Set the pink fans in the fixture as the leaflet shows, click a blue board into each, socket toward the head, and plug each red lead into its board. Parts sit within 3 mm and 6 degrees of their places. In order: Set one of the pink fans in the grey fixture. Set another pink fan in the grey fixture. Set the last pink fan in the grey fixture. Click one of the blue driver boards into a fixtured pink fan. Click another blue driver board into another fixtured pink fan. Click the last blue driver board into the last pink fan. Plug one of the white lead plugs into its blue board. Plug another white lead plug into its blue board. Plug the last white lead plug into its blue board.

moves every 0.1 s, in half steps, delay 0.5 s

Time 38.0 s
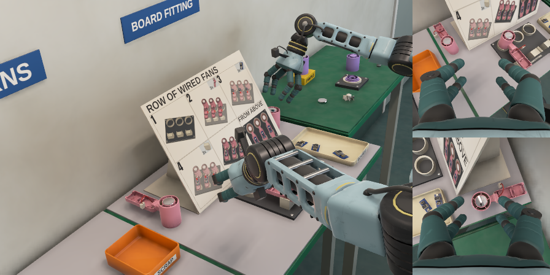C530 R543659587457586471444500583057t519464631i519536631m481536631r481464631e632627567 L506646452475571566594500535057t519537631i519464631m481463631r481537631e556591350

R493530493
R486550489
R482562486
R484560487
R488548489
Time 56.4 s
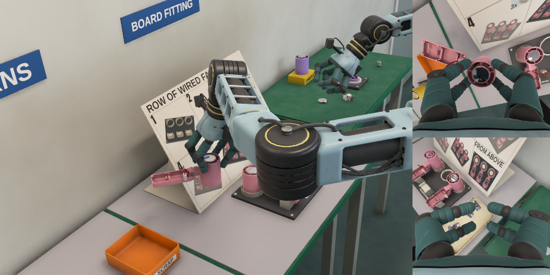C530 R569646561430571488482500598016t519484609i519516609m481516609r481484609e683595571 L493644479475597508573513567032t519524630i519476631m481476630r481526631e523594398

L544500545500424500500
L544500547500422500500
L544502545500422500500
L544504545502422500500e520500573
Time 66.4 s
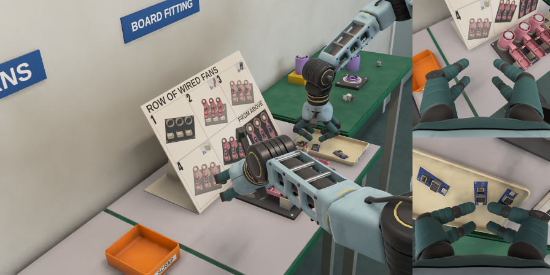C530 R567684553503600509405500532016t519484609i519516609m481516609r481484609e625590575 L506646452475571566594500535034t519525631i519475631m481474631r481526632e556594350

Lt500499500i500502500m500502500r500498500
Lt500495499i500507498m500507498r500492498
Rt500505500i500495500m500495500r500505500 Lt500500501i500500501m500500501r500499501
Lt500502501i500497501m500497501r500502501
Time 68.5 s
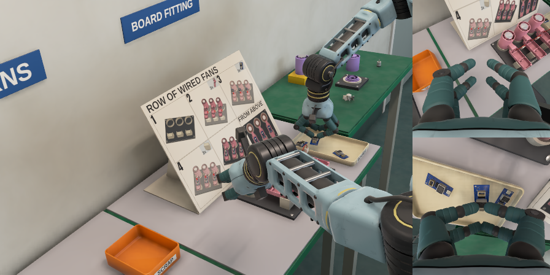C530 R566675549503600508408499540006t518489608i519512608m481506608r481494608e626585575 L506646453475571566594500535018t519517631i519483631m481483631r481517631e556594350

R466492392498580500500
R466496393498580502500
R468500394500580502500
R468504394500580502500 L504498501
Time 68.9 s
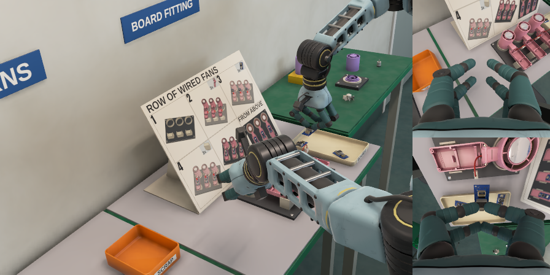C530 R560662533506600506433499574006t518490609i519512609m481505608r481494608e614580569 L506646452475571566594500535018t519517631i519483631m481483631r481517631e556594350

R468508394500580502500i500490493m500493495r500508495e440508429
R466512393498580502500e445508426
R467524396498580502500
R468538402500576502500
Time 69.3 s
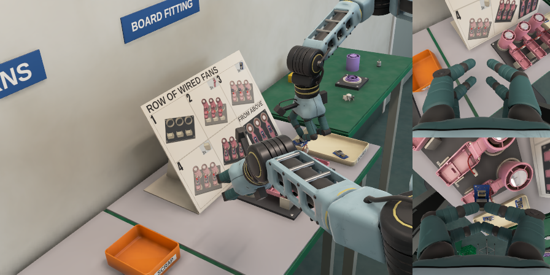C530 R554660514509600502476500597006t518490609i519512609m481505608r481494608e602581559 L506646452475571566594500535018t519517631i519483631m481483631r481517631e556594350

R467552426499562504500
R466560455499544504500
R468554486499526504500
R475542505
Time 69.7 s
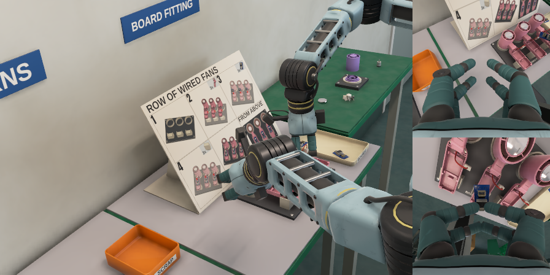C530 R547662495509600498524499597006t518490609i519512609m481505608r481495608e591582546 L506646452475571566594500535018t519517631i519483631m481483631r481517631e556594350

R486524511
hold
hold
hold
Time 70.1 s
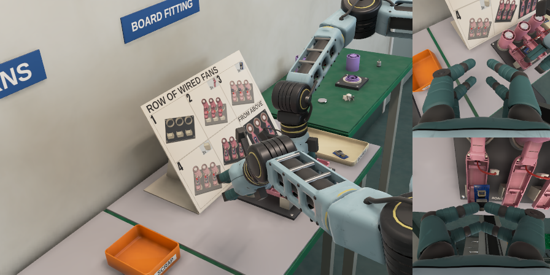C530 R541671482508600496556499583006t518490609i519512609m481505608r481495608e586589535 L506646452475571566594500535018t519517631i519483631m481483631r481517631e556594350

hold
hold
hold
R497502506500500498500
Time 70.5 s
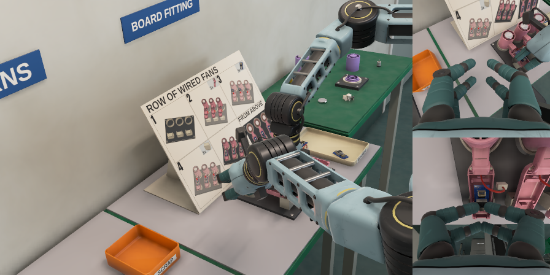C530 R538675483507600495559500581006t518490609i519512609m481505608r481495608e585591535 L506646452475571566594500535018t519517631i519483631m481483631r481517631e556594350

R493508507
R493514505
R495516503
R500520502
R502520500
R502528502
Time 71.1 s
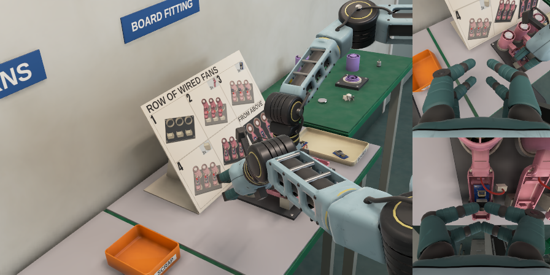C530 R537676484508600495559499581006t518490609i519512609m481505608r481495608e585592534 L506646452475571566594500535018t519517631i519483631m481483631r481517631e556594350

R502532502
R502530502
hold
R504518503
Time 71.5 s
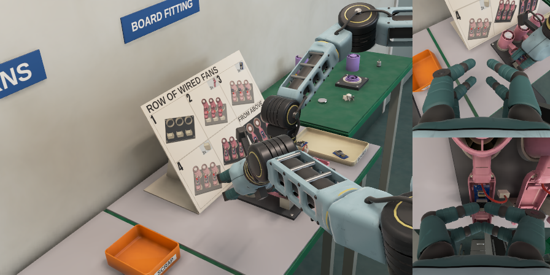C530 R536678484507600496559499581006t518490608i519512608m481505608r481495608e585593533 L507646452475571566594500535018t519517631i519483631m481483631r481517631e556594350

R504508503
R504500503
R504494503
R504494503
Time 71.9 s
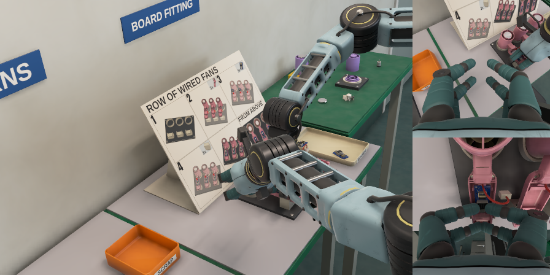C530 R536679484506600496559500581006t518490605i519513605m481505608r481495608e585594533 L507646452475571566594500535018t519517631i519483631m481483631r481517631e556594350

hold
hold
hold
hold
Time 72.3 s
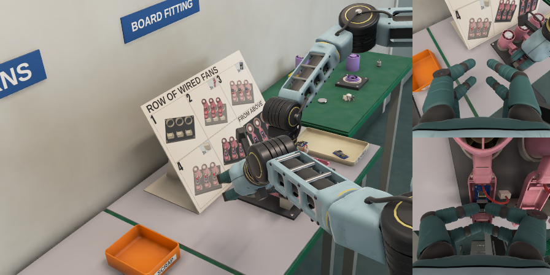C530 R536678484507600496559499581006t518490607i519512607m481505608r481495608e585593533 L506646452475571566594500535018t519517631i519483631m481483631r481517631e556594350

Rt500503498i500495497m500496497r500504497
Rt500500499i500500499m500501500r500501500
Rt500498500i500502500m500502500r500498500
Rt500495500i500505500m500504500r500496500
Rm500508500r500491500
Ri500502500
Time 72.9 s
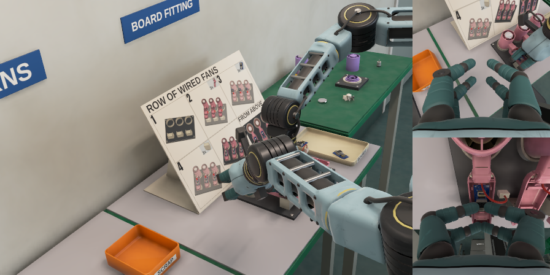C530 R536678484508600495559499581006t519490608i519512609m481506608r481494608e585593534 L506646452475571566594500535018t519517631i519483631m481483631r481517631e556594350

hold
Rm500503500r500497500
R502490498
R504474499
R511456504500490500500
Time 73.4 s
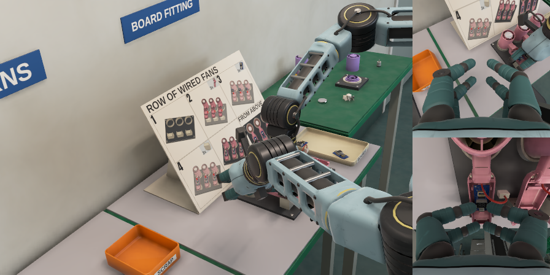C530 R536678484508600495559499581015t518485608i519516609m481513609r481487609e585593534 L506646452475571566594500535018t519517631i519483631m481483631r481517631e556594350

R522440514500476498500
R529440530498456498500
R536450544498440498500
R541466553498428498500
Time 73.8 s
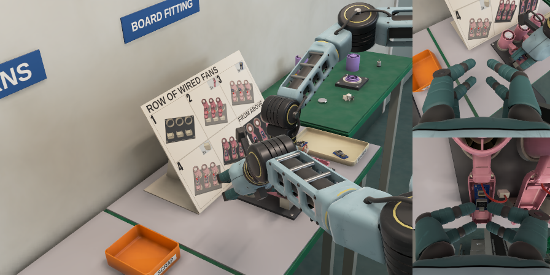C530 R536676484508600495559499581015t519485609i519516609m481516609r481484609e585592534 L506646452475571566594500535018t519517631i519483631m481483631r481517631e556594350

R542478557501422496500
R541486559501420496500
R541492559501420496500
R541494559501422496500e529486540
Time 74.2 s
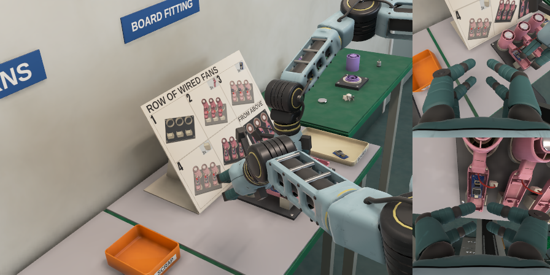C530 R540667488509600497540500592015t519485609i519516609m481516609r481484609e588586540 L506646452475571566594500535018t519517631i519483631m481483631r481517631e556594350

R543496559501422496500
R543496559501422496500
R544498557501422496500
R541498559503422496500
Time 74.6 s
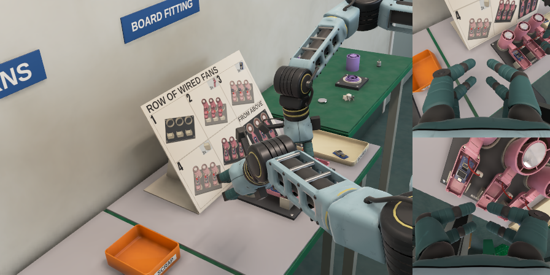C530 R547663498511599501493500600015t519485609i519516609m481516609r481484609e593584549 L506646452475571566594500535018t519517631i519483631m481483631r481517631e556594350

R542500557503422496500
R542500557503420496500
R542502557503420496500
R541504559502422498500e548490536
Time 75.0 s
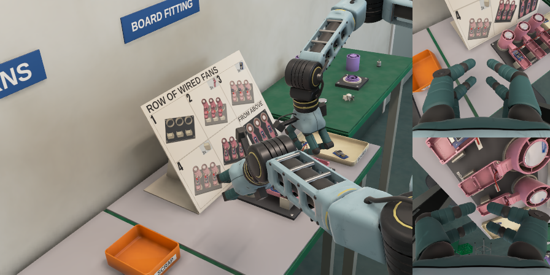C530 R556663510510599507442500582015t518485609i519516609m481516609r481484609e599581556 L506646452475571566594500535018t519517631i519483631m481483631r481517631e556594350

R543506559502422498500e552488535
R543508559504422499500
R544510557504422499500
R544518557504422499500
